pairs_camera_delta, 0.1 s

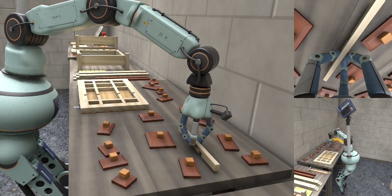R 143 134 755, -5 95 31, -96 5 -29, 7, tips 0 -17 145, 5 7 142, -6 7 142. Base. Camera 388, 4 -95 -32

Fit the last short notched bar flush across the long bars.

position x=+1 y=-30 z=-10 grip=-3 thumb thumb_x=+0 thumb_y=+21 thumb_z=-12 index index_x=-16 index_y=-14 index_z=-14 middle middle_x=+17 middle_y=-14 middle_z=-13 | base forward=+0 left=+0 turn_left=+0.0
